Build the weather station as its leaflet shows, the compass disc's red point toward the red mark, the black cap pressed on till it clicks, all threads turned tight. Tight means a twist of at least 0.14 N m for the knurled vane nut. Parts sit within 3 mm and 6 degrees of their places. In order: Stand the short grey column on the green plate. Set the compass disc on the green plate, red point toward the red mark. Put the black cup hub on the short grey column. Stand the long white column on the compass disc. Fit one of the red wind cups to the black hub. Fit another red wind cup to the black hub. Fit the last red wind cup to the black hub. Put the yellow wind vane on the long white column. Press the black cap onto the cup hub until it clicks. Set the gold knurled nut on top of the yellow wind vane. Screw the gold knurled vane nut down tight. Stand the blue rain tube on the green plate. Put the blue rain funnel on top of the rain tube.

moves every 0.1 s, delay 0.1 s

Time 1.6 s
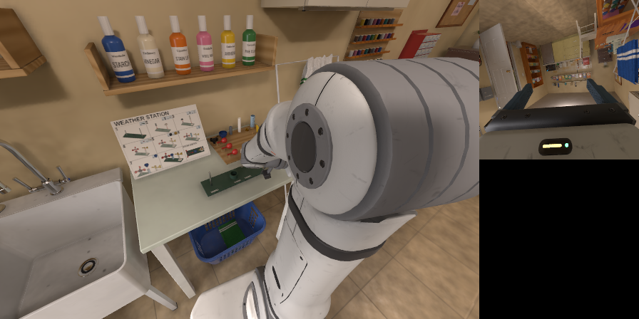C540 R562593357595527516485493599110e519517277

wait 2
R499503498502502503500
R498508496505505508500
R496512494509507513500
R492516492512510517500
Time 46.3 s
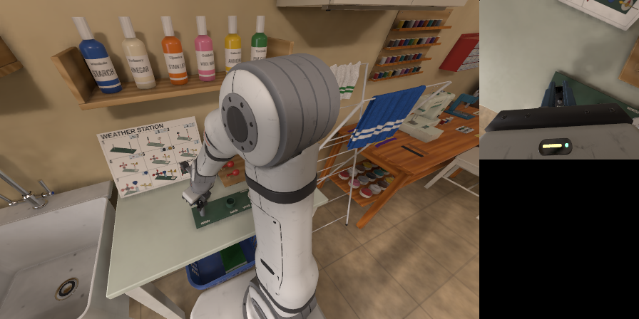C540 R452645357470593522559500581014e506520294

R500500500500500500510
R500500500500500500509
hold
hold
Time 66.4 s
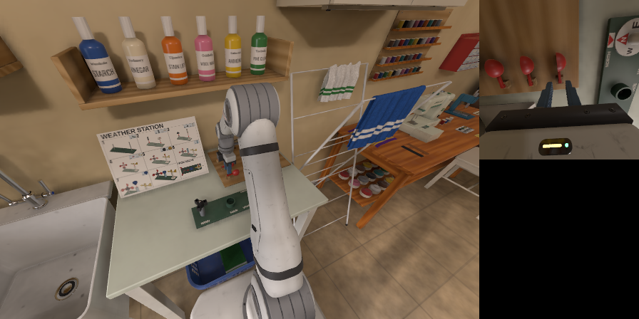C540 R482652406500600500541500409025e503537334

R500518500
R500513500
R500507499
hold
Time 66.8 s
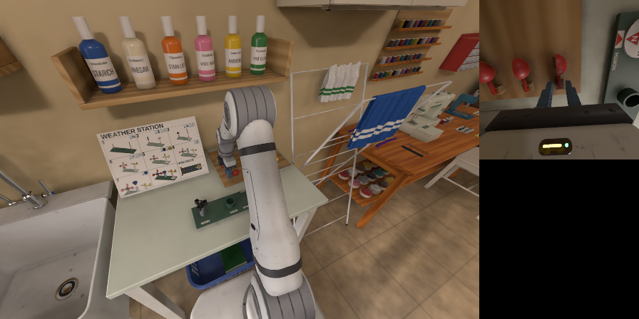C540 R482658406500600500541500409025e502540337

hold
R501499500500499500475
hold
R500500500
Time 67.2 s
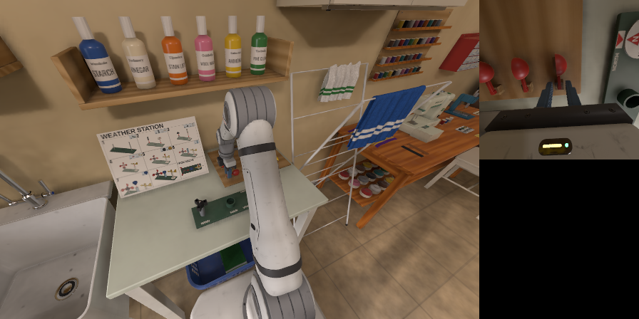C540 R482659406500600500542500409024e502540337

hold
hold
hold
hold
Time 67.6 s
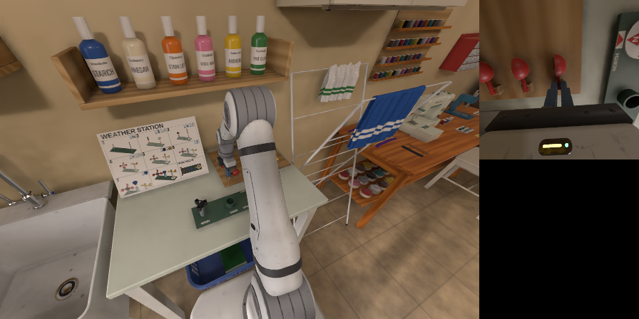C540 R482659406500600500542500409007e502540337

hold
R500493500
R500484499
R497475491
R493470481
R487470466500501500500
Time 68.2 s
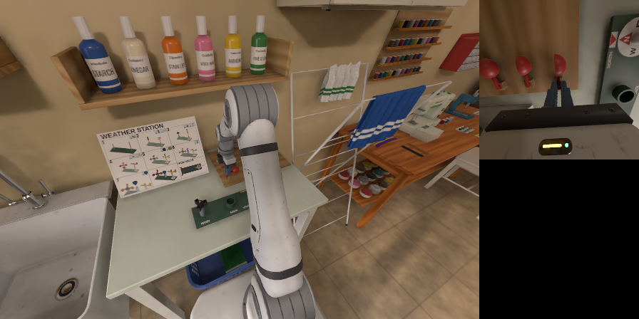C540 R481653405500600500542500409007e502537333

R483474453
R481478446
R480481445
R480484445500500499500
